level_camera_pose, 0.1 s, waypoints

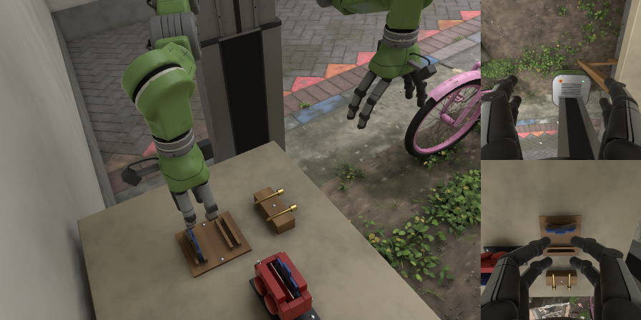R -135 500 430, 0 100 0, -45 0 90, 29, tips 18 -22 147, 18 23 146, -18 22 146, -18 -22 147. L 259 485 660, 0 100 0, -93 0 -38, 126, tips 18 74 147, 18 -74 147, -18 -74 147, -18 74 147. Base. Camera 613, -7 67 74, 99 11 0
R466625357500600500455500590029t500500500i500500500m500500500r500500500 L565621415500600500407500462126t500500500i500500500m500500500r500500500 B500500500

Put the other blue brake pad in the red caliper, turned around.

R466631357501600500457500590029t500501500i500499499r500501499
